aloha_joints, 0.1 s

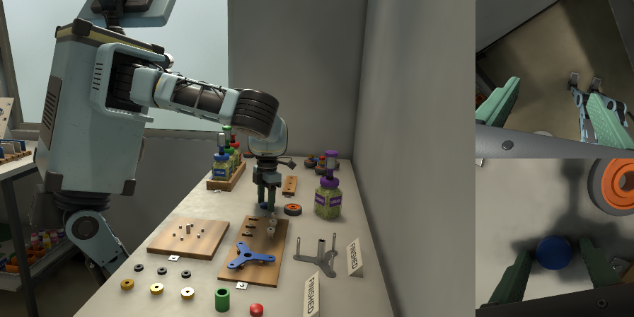R joints 92 59 -105 104 -105 65 -120, 421 -328 14, -1 0 -100, -18 -98 0, 58. L joints 105 77 -80 117 94 -97 41, 392 393 255, 1 0 -100, 1 -100 0, 80. Torso joints 477. Base. Camera -266 -1178 494, 54 80 -28, 83 -56 0
[1.835, 1.341, -1.394, 2.047, 1.633, -1.698, 0.720, 0.73, 1.602, 1.025, -1.838, 1.822, -1.835, 1.140, -2.092, 0.53, 0.477, 0.000, 0.000, 0.000]

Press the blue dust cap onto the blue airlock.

[1.835, 1.341, -1.394, 2.048, 1.633, -1.698, 0.720, 0.73, 1.602, 1.026, -1.840, 1.823, -1.839, 1.137, -2.090, 0.53, 0.477, 0.000, 0.000, 0.000]
